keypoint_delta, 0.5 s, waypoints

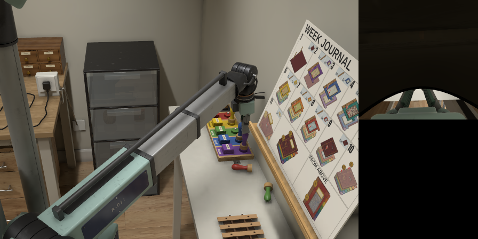R 264 823 1252, 14 99 2, 13 0 -99, 0. Base. Camera 1788, 1 53 85, 100 -3 0

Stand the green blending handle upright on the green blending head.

R484491452508494549497505491 B500500500
